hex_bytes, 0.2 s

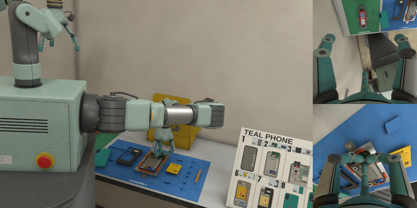R 71 641 1104, 0 100 0, 18 0 -98, 8, tips 0 -12 132, 11 5 132, -11 6 132. L -398 171 1110, 0 100 0, 100 0 7, 142, tips 0 82 147, 71 -41 147, -71 -41 147. Base. Camera 666, 2 33 94, 100 -7 0

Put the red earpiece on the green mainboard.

7FC7F78197FC7FC81CFFF800800800800800800800800800800800800800800800000800800800800800800800800800800800800
